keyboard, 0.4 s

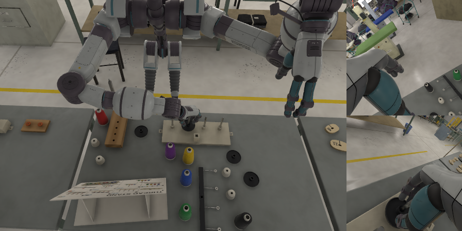R 87 1012 681, 0 100 1, 89 0 46, 33, tips 21 31 153, 34 85 155, 9 85 155. L 329 482 428, 0 100 0, 5 0 100, 119, tips 21 14 152, 30 -130 154, 6 -130 154. Base. Camera 1850, 0 81 58, 100 0 0

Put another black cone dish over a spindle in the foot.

R> a10 r74 s2 x1
